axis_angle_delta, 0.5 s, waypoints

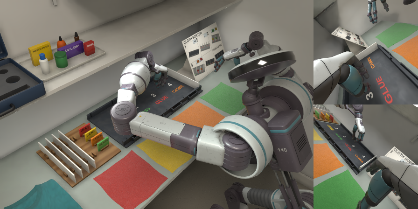R 522 -446 175, 0 0 -100, 92 39 0, 119, tips 21 -14 152, 30 130 154, 6 130 155. L 785 -120 107, 1 -1 -100, -4 100 -1, 14, tips 22 -41 153, 30 -76 155, 6 -75 154. Base. Camera -192 963 1131, 53 -57 -63, -72 -69 2

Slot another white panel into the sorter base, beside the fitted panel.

right position: 0.0 0.0 0.0; rotation: -0.79 0.60 -0.07 0.2; thumb: 0.0 0.0 0.0
left position: -0.8 18.9 -0.1; rotation: 0.19 0.96 -0.21 0.5; gripper: 1.4; thumb: 0.0 0.1 0.0; index: 0.0 0.0 0.0; middle: 0.0 0.0 0.0
base: 0.0 0.0 0.0
